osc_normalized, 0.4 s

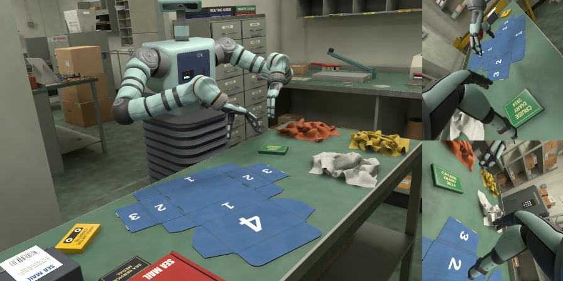R 538 -193 142, 30 -6 -95, 55 82 13, 81, tips 13 -10 103, 18 89 104, 3 90 105. L 478 45 152, 0 0 -100, -50 86 0, 81, tips 13 10 103, 18 -89 104, 3 -89 105. Base. Camera 1313 -1043 510, -70 64 -32, 69 72 -7

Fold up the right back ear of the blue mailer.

[0.001, -0.004, 0.000, 0.000, 0.000, 0.000, -1.00, 0.000, 0.000, 0.000, 0.000, 0.000, 0.000, 0.000, 0.000, 0.000, 0.000, -0.005, 0.000, 0.003, 0.001, 0.000, -1.00, 0.000, 0.000, 0.000, 0.000, 0.000, 0.000, 0.000, 0.000, 0.000, 0.268, -0.706, -0.133]
